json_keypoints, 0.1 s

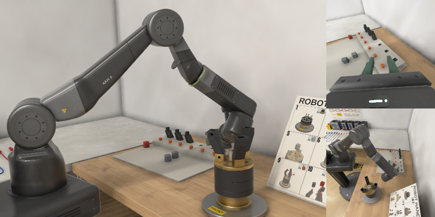R 664 -162 85, 51 74 -44, 82 -57 1, 37. Base. Camera -393 -896 466, 72 67 -19, 67 -74 -4
{"arm": {"points": [602.8, -251.0, 138.0, 640.8, -146.1, 85.3, 688.1, -178.8, 85.6]}, "base": [0.0, 0.0, 0.000]}

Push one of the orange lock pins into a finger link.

{"arm": {"points": [607.7, -248.7, 123.2, 647.1, -143.3, 72.5, 694.0, -176.4, 72.5]}, "base": [-0.1, -0.1, 0.000]}
